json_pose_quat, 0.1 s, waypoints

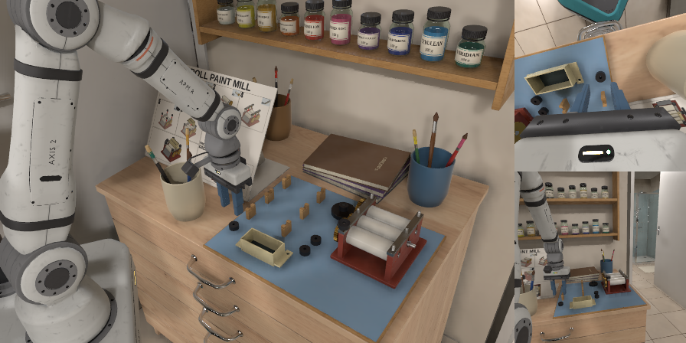R 416 181 83, 1 0 -100, -46 89 0, 37. Camera 295 -613 722, 19 80 -57, 96 -27 -7
{"arm": {"position": [0.416, 0.181, 0.083], "rotation": [0.005, -0.236, 0.972, -0.001], "gripper": 0.037}}

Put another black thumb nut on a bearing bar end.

{"arm": {"position": [0.413, 0.184, 0.082], "rotation": [0.005, -0.251, 0.968, -0.001]}}
